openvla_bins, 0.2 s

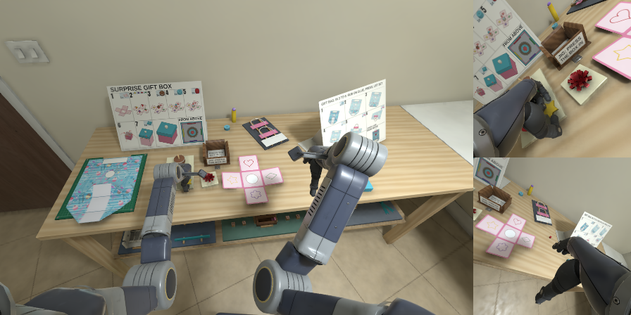R 215 52 601, -1 68 73, 10 -73 68, 96, tips 15 -12 123, 21 106 124, 4 106 125, -13 107 122, -28 104 102. L -202 109 866, 0 69 73, 2 73 -69, 19, tips 17 -24 106, 17 -71 107, 6 -44 74, -10 -40 66, -22 -39 59. Base. Camera 1472, 0 -69 -73

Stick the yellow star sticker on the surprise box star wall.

128 128 128 128 128 128 255 128 128 128 128 128 128 128 128 128 128 128 128 128 128 128 129 128 128 128 128 128 44 128 126 127 129 129 127 128 128 126 128 128 125 128 127 127 128 128 128
